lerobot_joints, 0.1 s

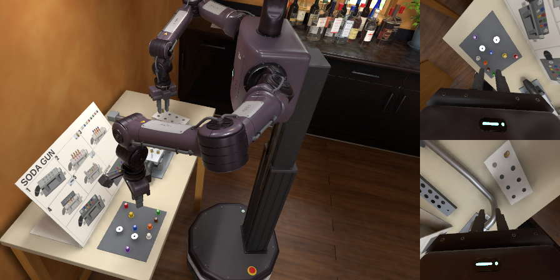R joints 98 50 -118 116 -68 -5 35, 402 -204 990, 0 1 -100, -87 -49 0, 24. L joints 110 60 -128 106 -68 4 -17, 446 320 1017, 0 0 -100, 49 -87 0, 25. Torso joints 862. Base. Camera 314 929 1812, -9 -75 -66, -100 5 9
{"right_j1.pos": 97.9, "right_j2.pos": 50.0, "right_j3.pos": -117.6, "right_j4.pos": 116.1, "right_j5.pos": -67.8, "right_j6.pos": -4.6, "right_j7.pos": 34.5, "right_grip.pos": 22, "left_j1.pos": 110.4, "left_j2.pos": 60.5, "left_j3.pos": -127.8, "left_j4.pos": 106.4, "left_j5.pos": -68.0, "left_j6.pos": 3.8, "left_j7.pos": -17.3, "left_grip.pos": 23, "t1.pos": 861.7, "forward.pos": 0.0, "left.pos": 0.0, "turn_left.pos": 0.0}

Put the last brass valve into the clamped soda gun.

{"right_j1.pos": 99.2, "right_j2.pos": 57.8, "right_j3.pos": -119.0, "right_j4.pos": 114.6, "right_j5.pos": -68.3, "right_j6.pos": -4.1, "right_j7.pos": 25.3, "right_grip.pos": 22, "left_j1.pos": 110.3, "left_j2.pos": 60.4, "left_j3.pos": -127.8, "left_j4.pos": 106.4, "left_j5.pos": -68.0, "left_j6.pos": 3.8, "left_j7.pos": -17.3, "left_grip.pos": 23, "t1.pos": 861.1, "forward.pos": 0.0, "left.pos": 0.0, "turn_left.pos": 0.0}
